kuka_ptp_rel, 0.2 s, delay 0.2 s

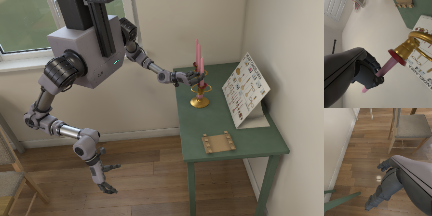R joints -46 12 132 0 -60 100, 242 -297 70, 36 55 -75, 26 -84 -48, 96, tips 15 -12 123, 26 105 124, 5 106 125, -16 106 122, -40 102 103. L joints -34 36 115 -115 -30 44, 407 355 293, 74 62 27, -65 76 2, 13, tips 15 -31 124, 21 -59 126, 5 -59 125, -12 -43 56, -28 -40 50. Torso joints 520. Base. Camera 860 -766 1033, -43 65 -62, 87 48 -10

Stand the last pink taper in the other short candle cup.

L: GRIP(22.7)
L: SET_thumb({thumb_x -0.3, thumb_y 5.1, thumb_z 0.2})
L: SET_index({index_x 0.7, index_y -5.8, index_z 0.2})
L: SET_middle({middle_x 0.0, middle_y -5.6, middle_z 0.3})
L: SET_ring({ring_x 0.0, ring_y 0.5, ring_z 1.0})
